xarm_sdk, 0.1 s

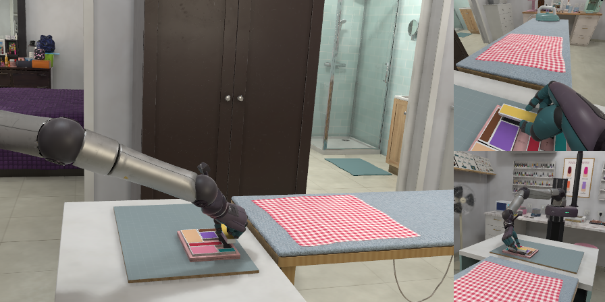R 727 -215 56, 12 58 -81, 97 -24 -3, 10, tips 15 29 125, 15 63 126, 6 45 66, -10 41 58, -22 41 53. Base. Camera 20 -1380 604, 50 84 -23, 86 -50 6
arm.set_servo_cartesian([727.2, -215.4, 55.9, -178.1, -36.0, 74.9])
arm.set_gripper_position(86)
arm.move_thumb(15.0, 29.0, 124.7)
arm.move_index(15.2, 62.7, 125.8)
arm.move_middle(6.3, 44.7, 66.0)
arm.move_ring(-9.9, 41.3, 58.3)
arm.move_little(-21.5, 41.4, 52.8)
base.move(0.0, 0.0, 0.0)

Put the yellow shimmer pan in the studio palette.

arm.set_servo_cartesian([726.8, -218.8, 50.4, -178.1, -36.0, 74.9])
arm.set_gripper_position(0)
arm.move_thumb(15.9, 37.7, 122.8)
arm.move_index(16.3, 54.2, 123.6)
arm.move_middle(6.2, 44.7, 65.9)
arm.move_ring(-10.0, 41.4, 58.2)
arm.move_little(-21.1, 41.4, 52.6)
base.move(0.0, -0.1, 0.0)
